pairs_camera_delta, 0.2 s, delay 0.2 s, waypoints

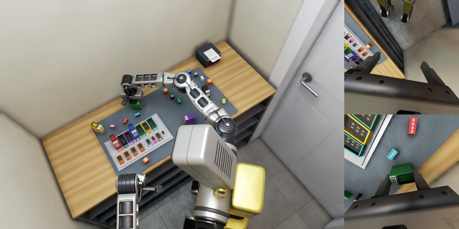R -211 -65 1455, 6 47 88, -99 -8 11, 55. L -120 311 949, 6 48 88, -24 86 -45, 110. Base. Camera 1301, -6 -48 -88

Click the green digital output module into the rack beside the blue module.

R: position x=+4 y=+11 z=-50 rotation rx=+0.7 ry=+5.5 rz=+9.7 grip=-9 | L: position x=+0 y=+0 z=+0 | base forward=-1 left=+0 turn_left=+0.0
